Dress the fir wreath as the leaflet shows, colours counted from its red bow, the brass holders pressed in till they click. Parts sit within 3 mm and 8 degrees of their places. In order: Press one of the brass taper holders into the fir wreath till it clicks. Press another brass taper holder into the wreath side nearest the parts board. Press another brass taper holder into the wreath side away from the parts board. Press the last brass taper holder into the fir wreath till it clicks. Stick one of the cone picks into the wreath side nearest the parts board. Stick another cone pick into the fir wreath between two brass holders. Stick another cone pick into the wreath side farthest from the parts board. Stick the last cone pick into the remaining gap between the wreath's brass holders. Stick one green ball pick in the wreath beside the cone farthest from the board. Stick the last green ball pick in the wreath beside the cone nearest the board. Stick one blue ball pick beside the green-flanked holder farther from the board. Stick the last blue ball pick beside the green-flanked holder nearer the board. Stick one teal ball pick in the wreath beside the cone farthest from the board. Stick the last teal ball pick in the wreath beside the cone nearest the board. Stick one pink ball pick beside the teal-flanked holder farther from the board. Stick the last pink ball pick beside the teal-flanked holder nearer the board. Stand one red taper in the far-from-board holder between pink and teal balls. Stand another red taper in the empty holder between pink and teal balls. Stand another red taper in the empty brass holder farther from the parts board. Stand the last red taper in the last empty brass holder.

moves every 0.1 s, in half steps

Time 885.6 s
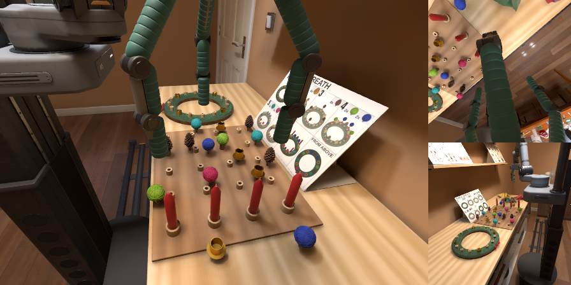C534 R500527301500600501523501403128e463430340

R500500500500500500460
R498506502500500500460
R491516507500500500460
R482536513
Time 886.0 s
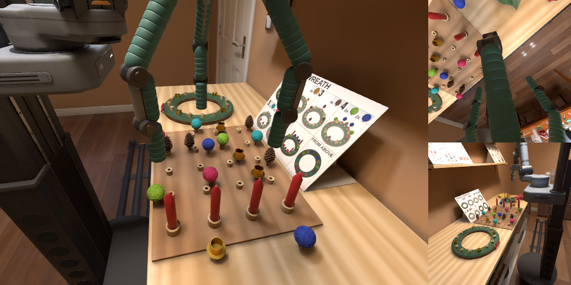C534 R499530302500600501523500403124e463430340

R472556522500500500460
R463576529500500500460
R457588532500500500460
R459592530500500500460
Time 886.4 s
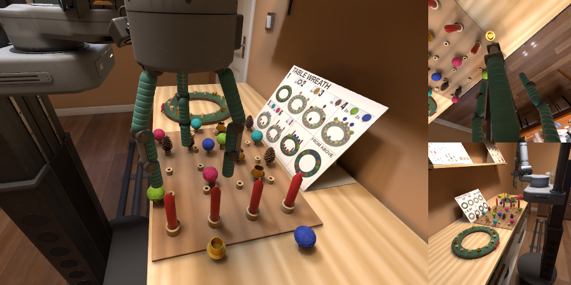C534 R492544307500600501523501403095e464431339

R469594528500500500460
R498596516498498500460
R533594499
R556592491
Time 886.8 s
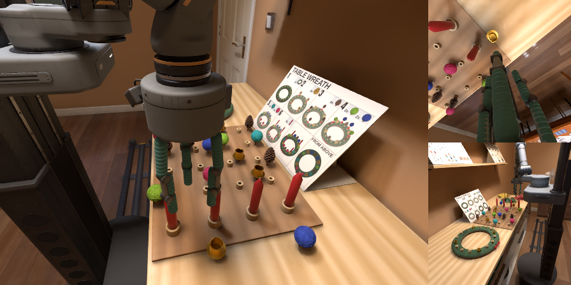C534 R492568310500600500523500403054e473440331

R561592487500500500500
R552590488
R542582490
R527564494
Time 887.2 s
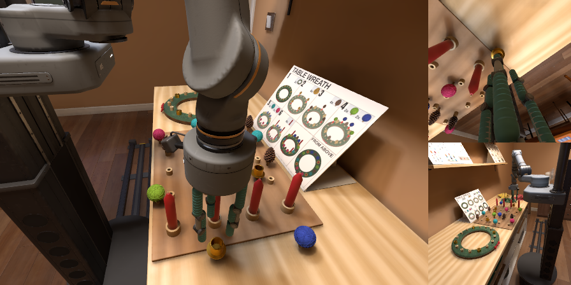C534 R502586308499600501523501403046e486457324

R515542496
R505522497
hold
R500500500
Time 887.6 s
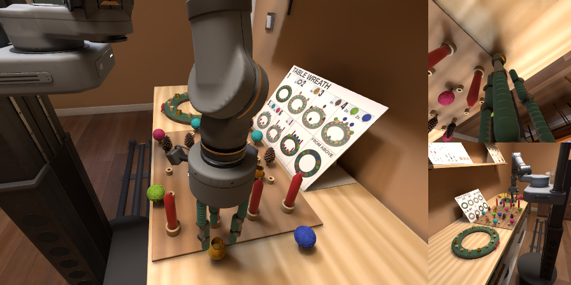C534 R503591308500600500523500403046e488462322

hold
hold
R500506500
R498514500
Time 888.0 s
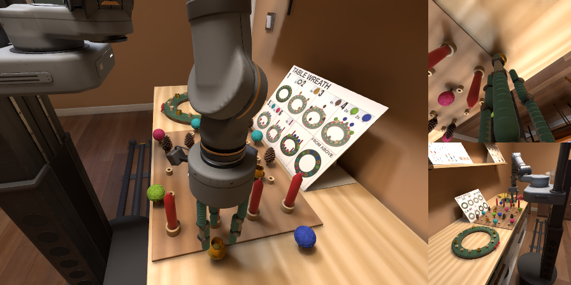C534 R503592308500600500523500403046e488462322

R498526500
R498538500
R498538500
R500528500
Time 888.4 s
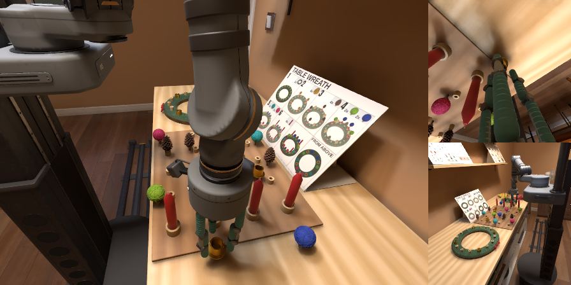C534 R503599308500600500523500403046e490468320

R500516500
R500506500
hold
R500500500500500500475
hold
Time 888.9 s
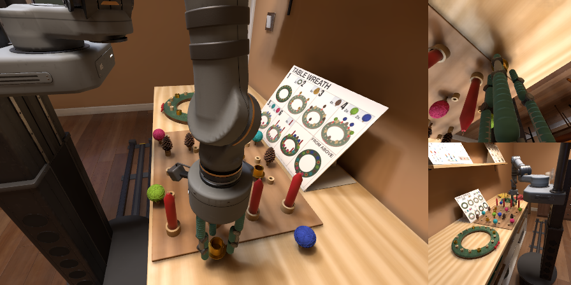C534 R503600308500600500523500403046e490470320

hold
hold
hold
hold
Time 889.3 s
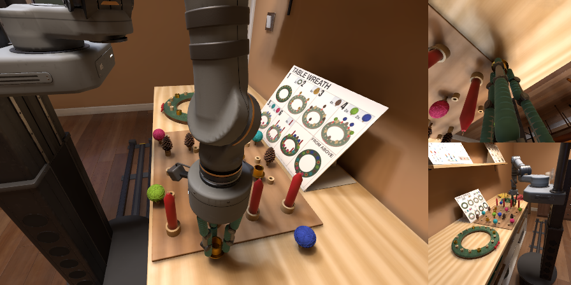C534 R503600308500600500523500403028e490470320

hold
hold
R500500500500500500490
hold
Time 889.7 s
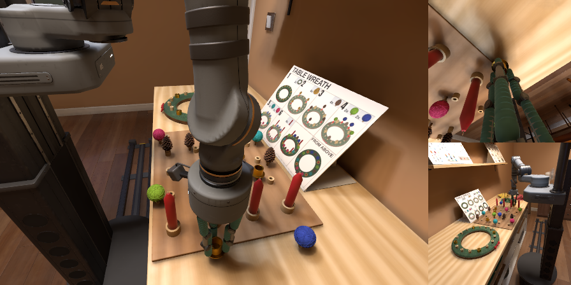C534 R503600308500600500523500403027e490470320

hold
R500492500
R500482500
R500460500
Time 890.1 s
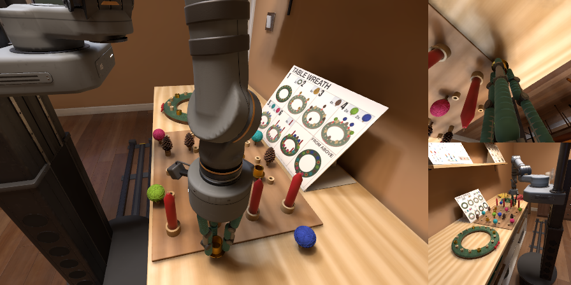C534 R503599308500600500523500403027e490469320

R500436500
R500414500
R500400500
R500394502
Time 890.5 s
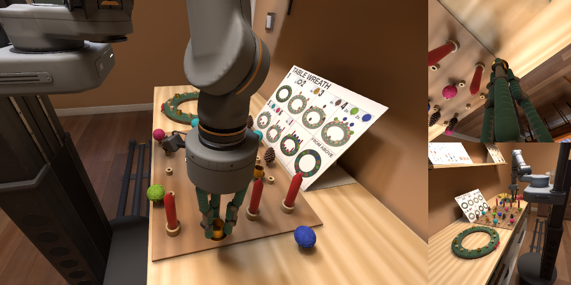C534 R503581308501600500523500403027e485454326

R497394506
R492408527
R485428558
R481460584
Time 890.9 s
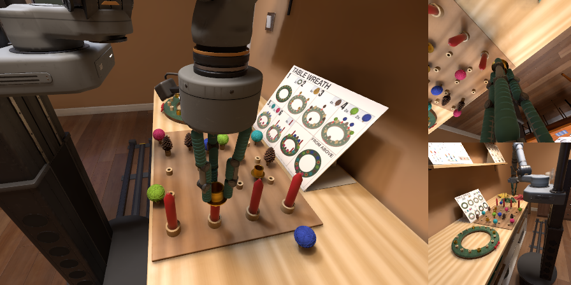C534 R501561314501600500523500403027e476439337

R478486600
R477502606
R475506605
R475504605
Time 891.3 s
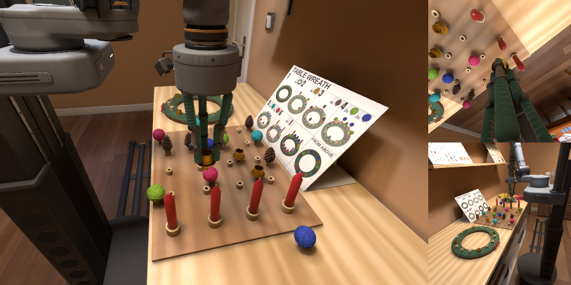C534 R495560336500600500523500403027e475433352

R475504605e496492578
R477504606e493496586
R475504607e488498587
R475504605e484500591
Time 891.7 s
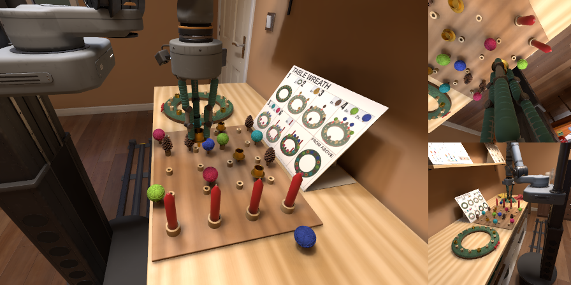C534 R489561359500600500523500403027e473432370

R476504604e482500588
R475504605e478502588
R477504608e474502589
R477504608e468504590
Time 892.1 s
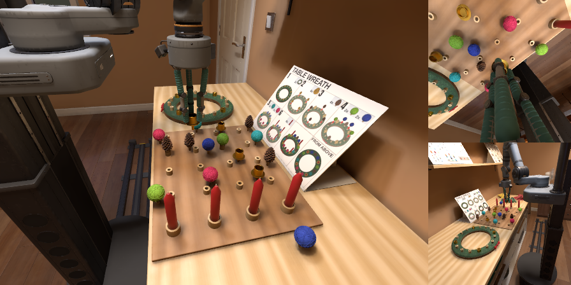C534 R484562381500600500523500403027e467432389

R477504608e466504588
R475504607e462506585
R475504605e453506584
R475504607e451510581
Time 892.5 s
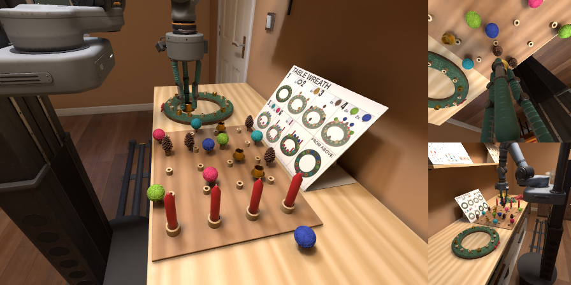C534 R478563404500600500523500403027e458434407

R475504607e450512577
R475502607
R475504607
R475504607
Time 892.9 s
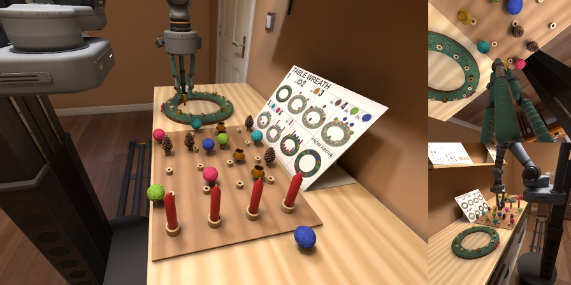C534 R473564423500600499523499403027e449436424

R475504607
R475504607
R473504607
R476512604
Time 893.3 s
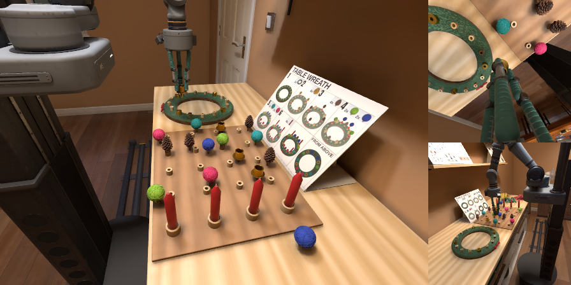C534 R467565446500600499523499403027e443439438

R476522602
R481542580
R488562549
R497562522
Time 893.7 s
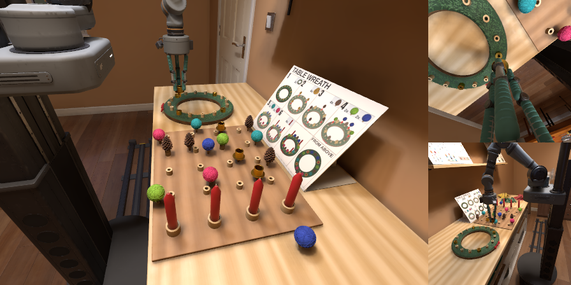C534 R461574466500600499523499403027e442447451

R501542506
R502522498
R500508498
hold
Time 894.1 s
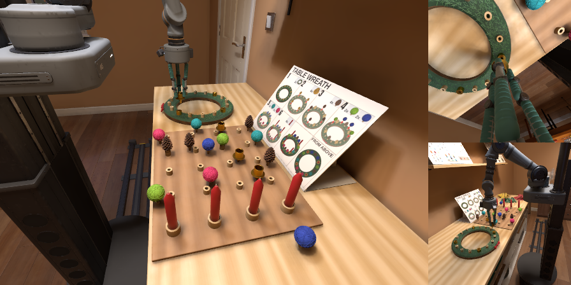C534 R461580466500600500523500403027e445452453

hold
R495508495
R489520490
R487536490
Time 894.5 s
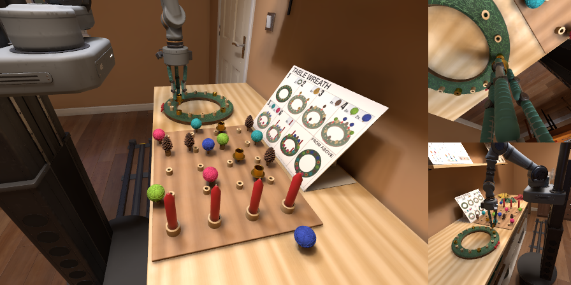C534 R460583465500600500523500403027e445453453

R489542494
R494536497
R498528498
R500526500
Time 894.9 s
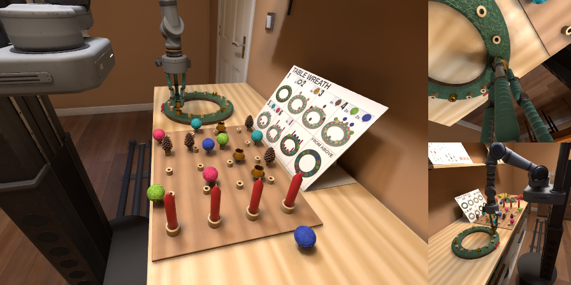C534 R459590465500600500523500403027e448459456

R500528498e502528502
R500530498e504528503
R500530498
hold
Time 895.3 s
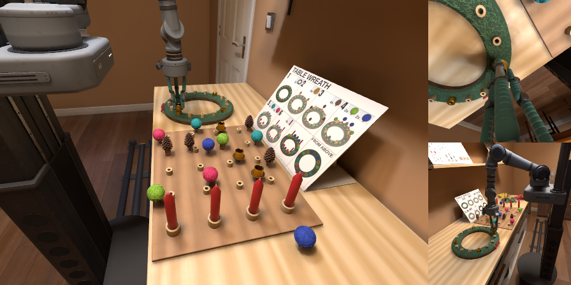C534 R459593465500600500523500403027e448462456

hold
R498518500
R498512500
R498504500
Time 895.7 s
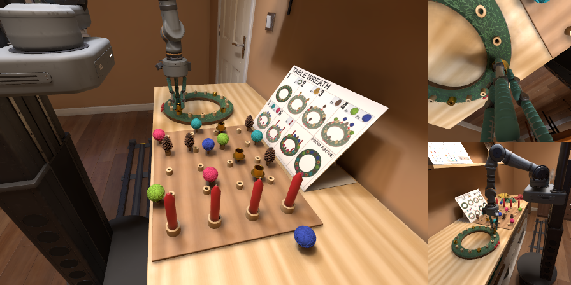C534 R459593465500600500523500403027e448462456

R498498500
hold
hold
R498498500500500500515
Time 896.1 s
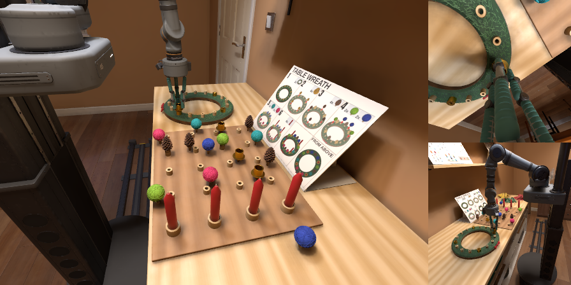C534 R459593465500600500523500403027e448462456

hold
hold
hold
hold
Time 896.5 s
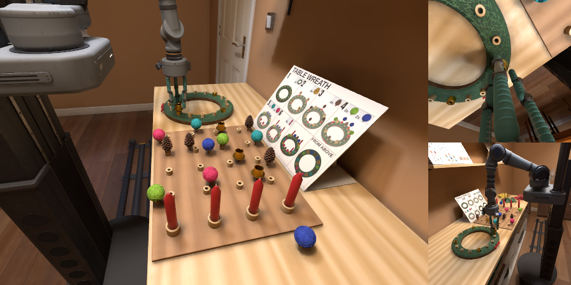C534 R459593465500600500523500403042e448462456

hold
R500498500
R500486500
R502472498
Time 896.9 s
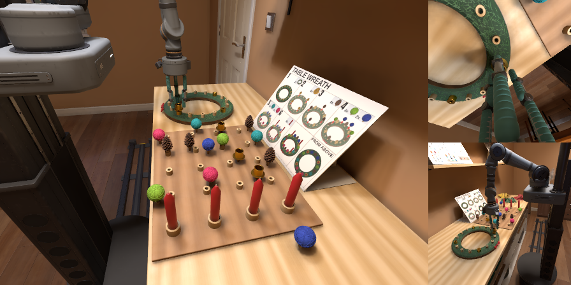C534 R459592465500600500523500403042e447461456

R505446495500496500500
R513428484500492500504
R533434459500488500500
R553456431500486500500
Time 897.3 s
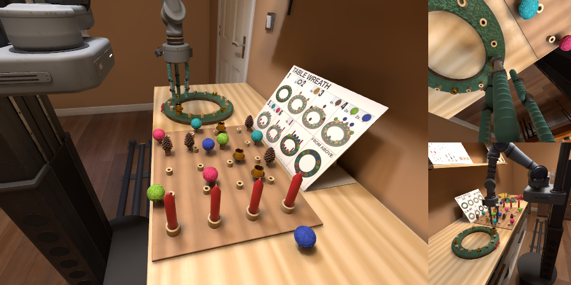C534 R464577459501600500530500404046e446449449

R566478415500486502500
R571492410498486502500
R571498410498486500500
R569498409500488500500e553500431
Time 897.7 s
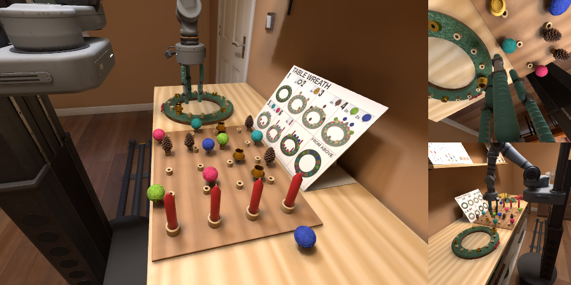C534 R479575440500600500539500408046e458446435

R569498409500488500500e547506432
R571498408498486500500e551502435
R571498410498486500500e550502437
R571500410498488500500
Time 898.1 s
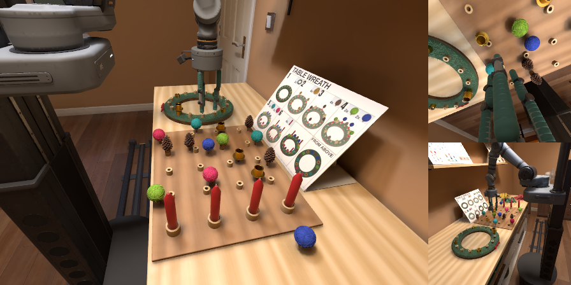C534 R495575421500600500548501412046e470447421

R569498410498488500500
R566498411500488500500
R568498411500488500500
R571500410498488498500
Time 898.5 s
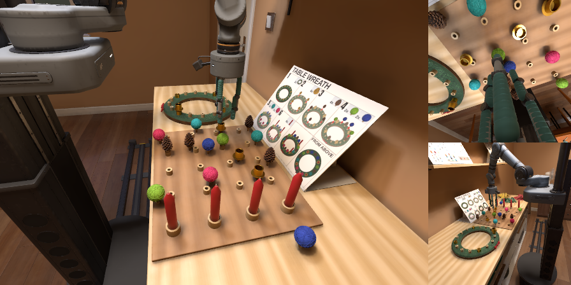C534 R510574402499600500556501417046e480450407

R570506412498486498500
R564518417500486500500
R548544439500486500500
R528566464500488498500
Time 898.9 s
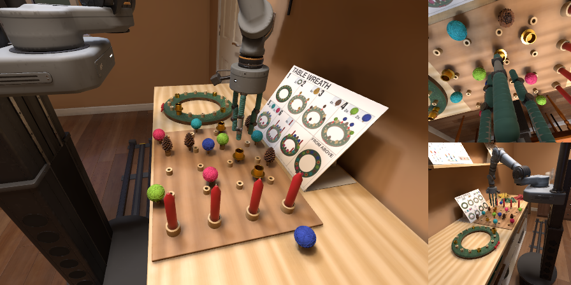C534 R522581387499600501564501424046e491456394

R512558488498492498500
R502536498
R500516502
hold
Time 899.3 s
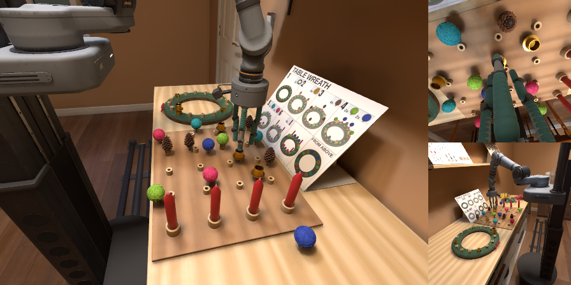C534 R523588386499600500566500425046e495463392

hold
hold
R496508501
R492520501
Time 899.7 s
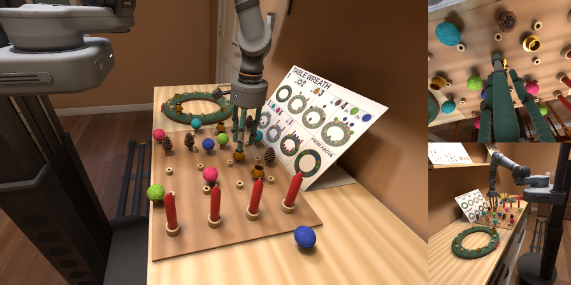C534 R523589386500600500566500425046e495464392

R492534501
R494542501
R496538499
R498524500
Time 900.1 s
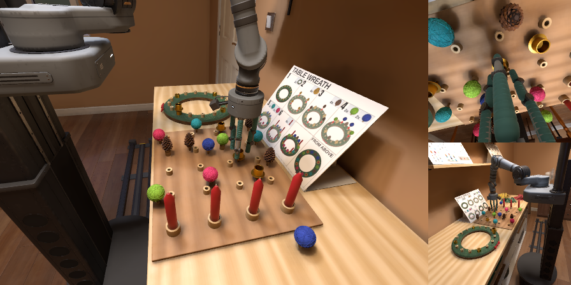C534 R522597386500600500566500425046e498470392

R500512500
hold
hold
R500498500500500500475
hold
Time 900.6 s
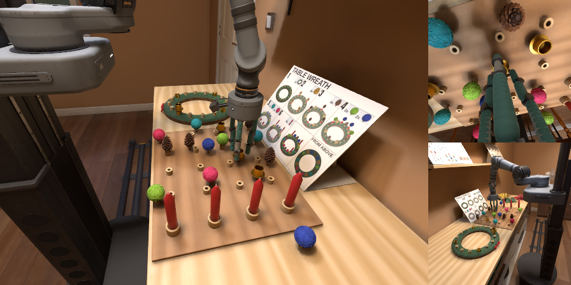C534 R522598386500600500566500425046e498471392

hold
hold
hold
hold
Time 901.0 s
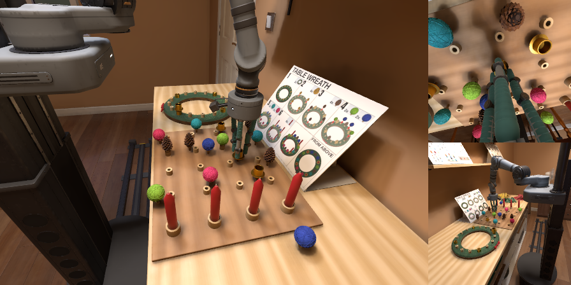C534 R522598386500600500566500425028e498471392

hold
hold
R500500500500500500490
hold
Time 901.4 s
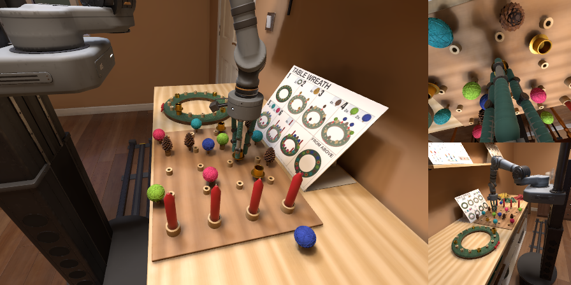C534 R522598386500600500566500425027e498471392

R500498500
R500490500e489496504
R500476500e487480504
R500452502e485462506
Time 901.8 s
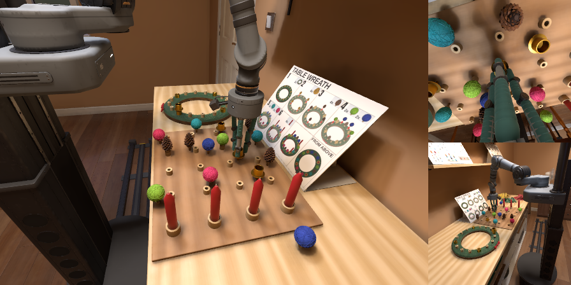C534 R522596386500600500566500425027e496469392

R498432510e475448514
R497426534
R492434562
R493454586500500500500
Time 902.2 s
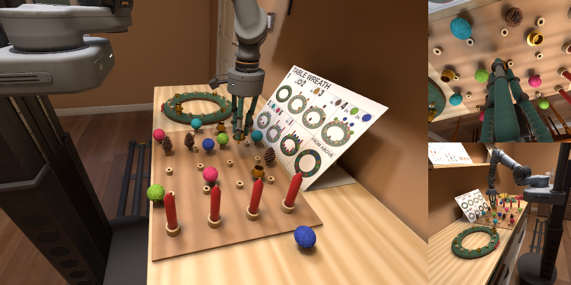C534 R521581393500600500566500425027e490458398

R493472600
R490482604
R490482604
R490482604
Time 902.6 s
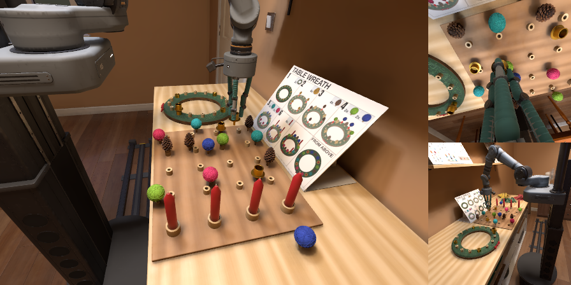C534 R518576415500600499566499425027e485454414

R490482604
R492484604
R490484602
R490482602
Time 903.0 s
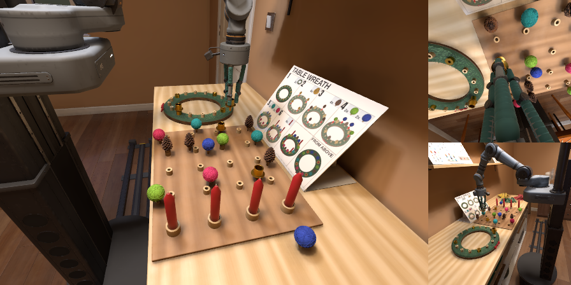C534 R516572437500600499566500425027e480453428

R490482604
R490482604
R490484604
R491496600
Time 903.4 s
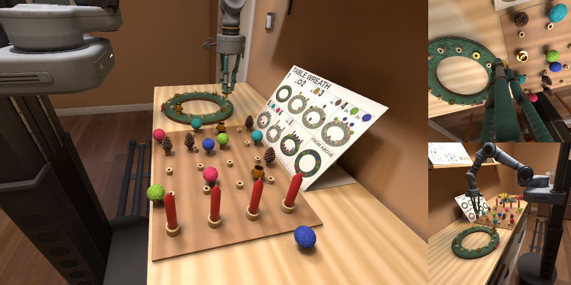C534 R513568459500600499566499425027e475455441

R491512594
R495538568
R498558536
R500552512
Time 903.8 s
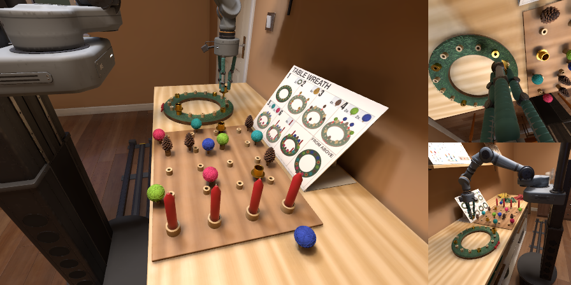C534 R511575474500600499566499425027e475463450

R500534502e501522504
R498514498e496514501
R500504498e496506499
hold
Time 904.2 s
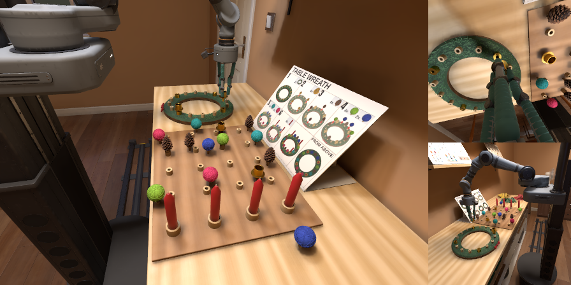C534 R511580474500600500566500425027e475467451

hold
hold
R500510502
R499524504
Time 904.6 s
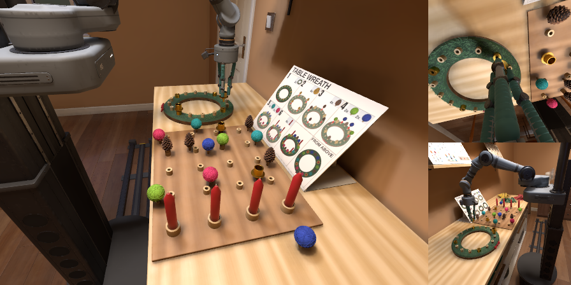C534 R511580474500600500566500425027e475467451

R502538502
R504544501
R502536500
R500526502
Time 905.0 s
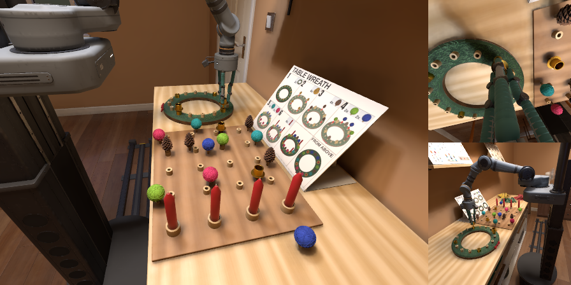C534 R512589475500600500566500425027e477474452

R498524502
R500528498
R500532498
R500532498500500500500
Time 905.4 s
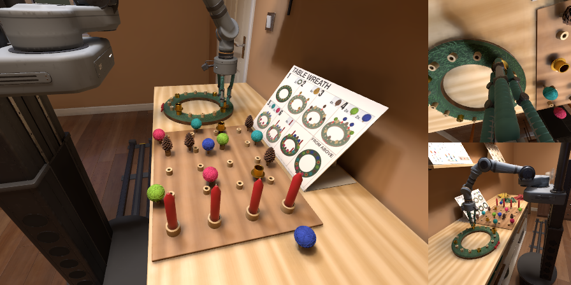C534 R511592475500600500566500425027e478477453

R500528500
hold
R500518500
R500510500
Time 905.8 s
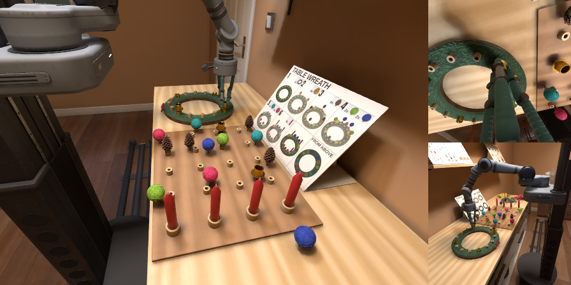C534 R511593475500600500566500425027e478477453

R500504500
R500498500
hold
R500496500
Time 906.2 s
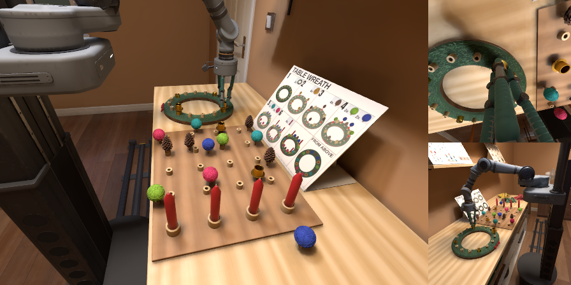C534 R512593475500600500566500425027e478477453

hold
hold
R500496500500500500515
hold
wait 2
